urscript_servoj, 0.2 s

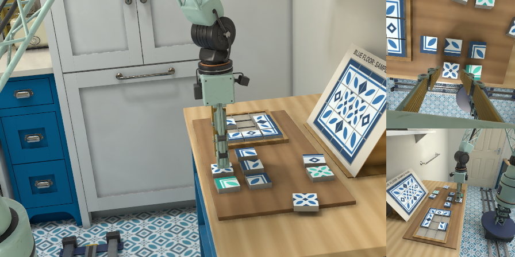R joints -35 38 117 0 25 38, 586 382 72, 0 0 -100, -5 -100 0, 69. Torso joints 153. Camera 420 -867 667, 7 92 -38, 99 -11 -8
servoj([-0.6024, 0.6590, 2.0459, -0.0024, 0.4330, 0.6555])
rq_move(154)
set_torso([0.153])

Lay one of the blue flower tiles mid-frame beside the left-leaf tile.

servoj([-0.6038, 0.6588, 2.0456, -0.0089, 0.4345, 0.6630])
